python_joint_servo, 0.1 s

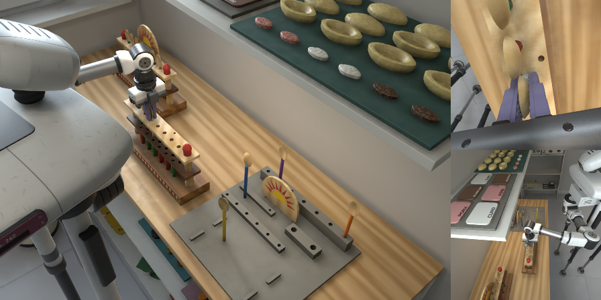R joints -91 98 81 116 79 94 76, 607 230 203, 1 -1 -100, 98 -20 1, 9. Torso joints 677. Base. Camera -81 -675 1101, 55 47 -69, 65 -76 0
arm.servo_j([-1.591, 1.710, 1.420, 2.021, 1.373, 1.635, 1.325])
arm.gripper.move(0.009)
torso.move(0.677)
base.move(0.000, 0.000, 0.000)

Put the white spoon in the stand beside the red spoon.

arm.servo_j([-1.591, 1.709, 1.422, 2.021, 1.375, 1.633, 1.325])
arm.gripper.move(0.022)
